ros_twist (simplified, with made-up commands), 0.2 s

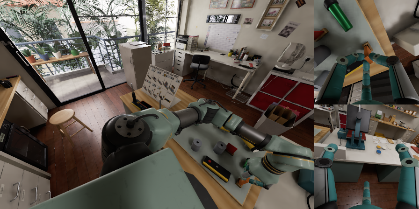R 272 -545 279, 95 10 -29, 2 -97 -26, 142, tips 0 -82 147, 71 41 147, -71 41 147. L 494 37 94, 0 0 -100, 23 -97 0, 12, tips 0 15 146, 12 -8 146, -10 -7 144. Base. Head 66 41. Camera 59 74 667, 30 69 -66, 92 -40 0

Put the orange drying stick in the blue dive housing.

right_twist: {linear: {x: 0.000, y: 0.000, z: 0.000}, angular: {x: 0.00, y: 0.00, z: 0.00}}
right_gripper: {position: 0.142}
right_thumb: {thumb_x: 0.000, thumb_y: 0.000, thumb_z: 0.000}
right_index: {index_x: 0.000, index_y: 0.000, index_z: 0.000}
right_middle: {middle_x: 0.000, middle_y: 0.000, middle_z: 0.000}
left_twist: {linear: {x: -0.029, y: 0.124, z: 0.101}, angular: {x: 0.00, y: 0.00, z: 0.53}}
left_gripper: {position: 0.001}
left_thumb: {thumb_x: 0.000, thumb_y: 0.000, thumb_z: 0.000}
left_index: {index_x: 0.000, index_y: 0.000, index_z: 0.000}
left_middle: {middle_x: 0.000, middle_y: 0.000, middle_z: 0.000}
cmd_vel: {linear: {x: 0.000, y: 0.000}, angular: {z: 0.00}}
head: {pan: 0.00, tilt: 0.00}
